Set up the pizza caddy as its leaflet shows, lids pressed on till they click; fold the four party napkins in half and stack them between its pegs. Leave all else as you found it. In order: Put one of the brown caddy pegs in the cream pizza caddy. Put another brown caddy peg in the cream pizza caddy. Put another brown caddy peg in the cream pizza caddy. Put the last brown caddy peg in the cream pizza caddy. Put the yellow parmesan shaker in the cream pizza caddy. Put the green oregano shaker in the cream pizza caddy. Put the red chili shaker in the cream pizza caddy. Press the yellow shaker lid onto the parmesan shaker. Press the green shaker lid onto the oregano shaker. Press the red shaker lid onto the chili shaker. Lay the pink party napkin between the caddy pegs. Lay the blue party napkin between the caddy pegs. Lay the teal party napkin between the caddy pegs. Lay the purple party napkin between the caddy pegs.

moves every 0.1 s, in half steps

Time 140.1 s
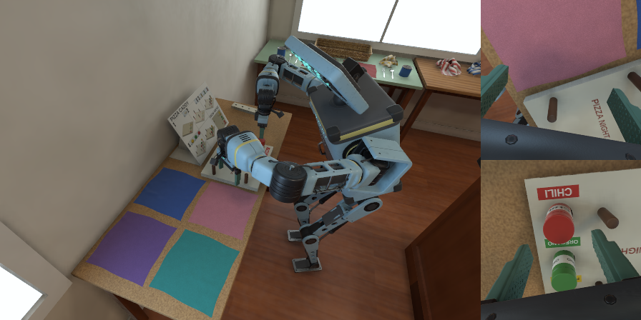C544 R533697508500600500480500402066e551638583 L492696430500600500439500579108e537634369

R500500483500524500500
R499500478500530500500 L500500500500500500497
R501498477500534500500
R501498477500534500500e483490477 L500500500500500500497
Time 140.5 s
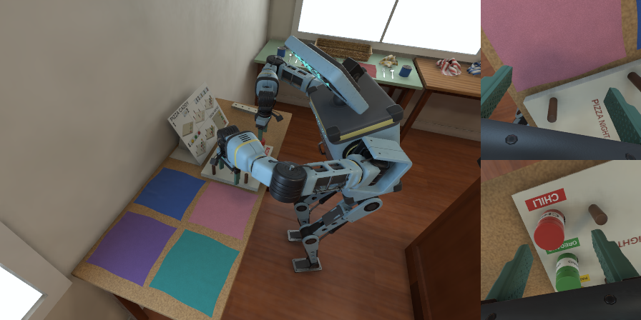C544 R533697504500600500458500409066e548638580 L492696430500600500439500579099e537634369

R499500476500534500500e482490476
R501500474500534500500e482492476
R501500474500536500500
R499498476501536502500 L500500500500500500495
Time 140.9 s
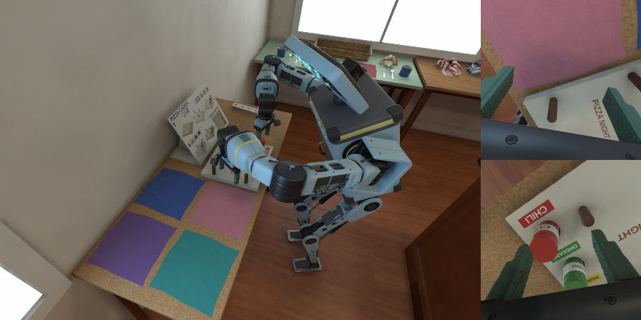C544 R533697498500600500435500424066e544636575 L492696430500600500439500579094e537634369

R501500477501534502500
R501500477500534500500 L500500500502500499497
R499498476500534500500
R499498476500534500497 L499500498500500500497
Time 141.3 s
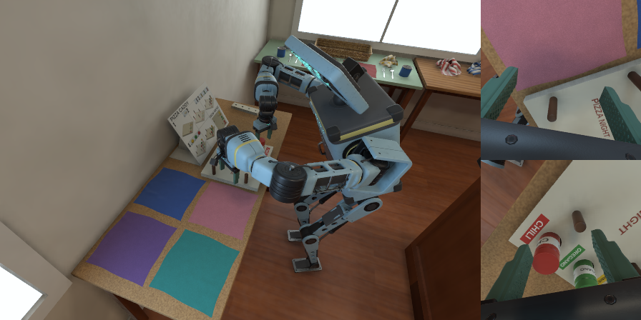C544 R534697493500600500417500444066e541635570 L492696430500600500439500579088e537634369

R499500476500536500500
R501500474500536500500 L500500500500500500497
R501500474500534500500e488488477
R499500476500534500500 L500500500500500500497
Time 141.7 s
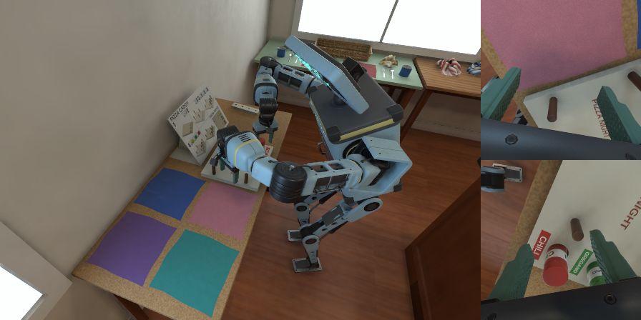C544 R534697487500600500405500468063e538634564 L492696430500600500439500579082e537634369

R499498476501534502500
R501500477500534500500
R501498477498534501500
R499500476500536500500 L500500500500500500494
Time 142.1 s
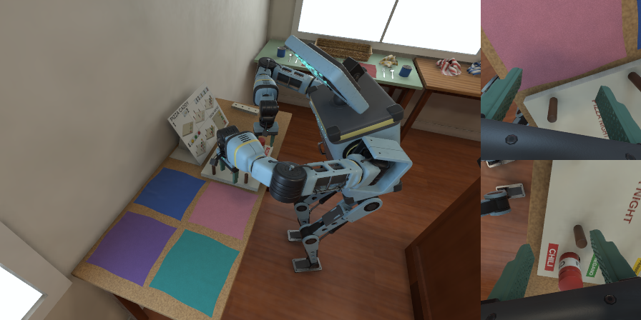C544 R534697482500600500400500495063e535633559 L492696430500600500439500579076e537634369

R501500474500536500500
R501500474500534500500 L500500500500500500497
R499498476500534500500
R499498476500534500500
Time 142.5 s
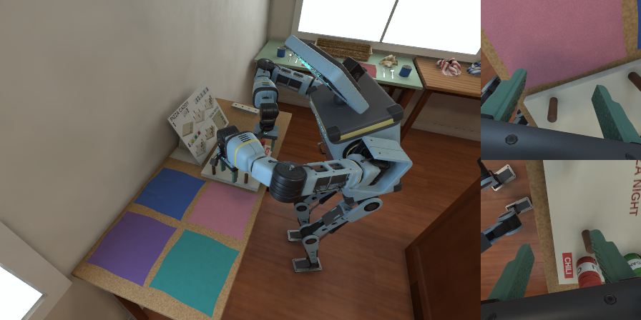C544 R534697477500600500402500518063e533632554 L492696430500600500439500579073e537634369

R499500476501534502500e492488476
R499500476501534502497 L500500500500500500495
R502498476500536500500
R502498476498536501500 L500498500501500502497
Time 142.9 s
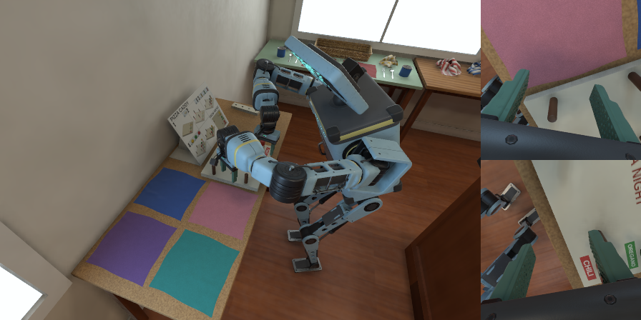C544 R534696471500600500412500547060e531631548 L492696430500600500439500579065e537634369

R499500476500534500500
R499500476500534500500 L500500500500500500497
R501500477500532500500
R499500478500530500500
